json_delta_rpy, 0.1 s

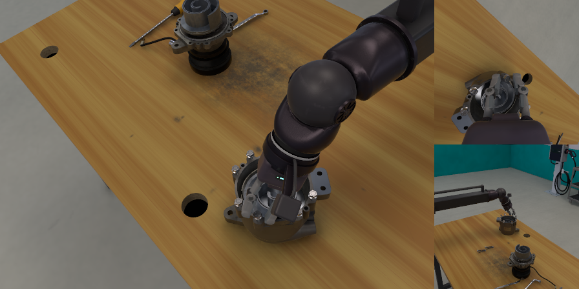R 137 1196 128, 4 49 -87, 75 56 35, 22. Camera -48 1348 628, 51 -30 -81, -65 -75 -13

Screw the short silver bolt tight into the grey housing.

{"arm": {"position": {"x": -0.3, "y": 0.0, "z": 0.0}, "rotation": {"roll": -0.7, "pitch": -5.0, "yaw": 9.0}}}
